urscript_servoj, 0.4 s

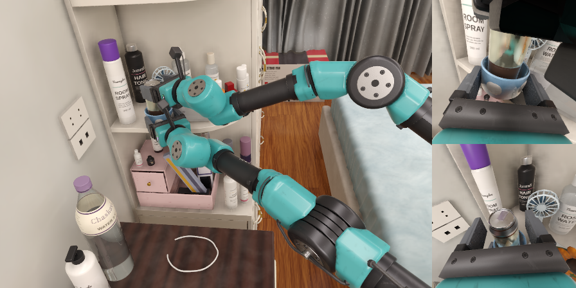R joints -3 53 62 -139 30 -56, 967 -227 1180, 96 -25 -12, -26 -97 0, 74. L joints -25 87 22 -47 -12 28, 961 -217 1079, 81 -58 1, -58 -81 -1, 79. Camera 435 445 1575, 38 -71 -59, -90 -42 -7
servoj([-0.0538, 0.9243, 1.0843, -2.4218, 0.5257, -0.9752]) # right
rq_move(54) # right
servoj([-0.4434, 1.5108, 0.3915, -0.8203, -0.2071, 0.4878]) # left
rq_move(41) # left

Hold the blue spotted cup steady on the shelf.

servoj([-0.0851, 0.7682, 1.3554, -2.4826, 0.6298, -0.8833]) # right
servoj([-0.4427, 1.5131, 0.3877, -0.8328, -0.2063, 0.5000]) # left
rq_move(1) # left
